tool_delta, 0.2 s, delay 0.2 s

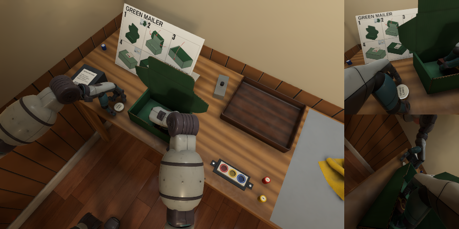R -6 806 416, 22 91 35, -84 -1 54, 40, tips 22 16 153, 22 98 155, 9 55 81. L -225 807 493, 36 92 -18, -43 -1 -90, 42, tips 21 -16 153, 21 -101 155, 9 -55 93. Camera 832, 3 87 49, 100 -3 0

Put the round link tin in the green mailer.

R500500500500500500502t500499500i499502500m500499511 L498500505500500500502t500502500i500499500m500500500
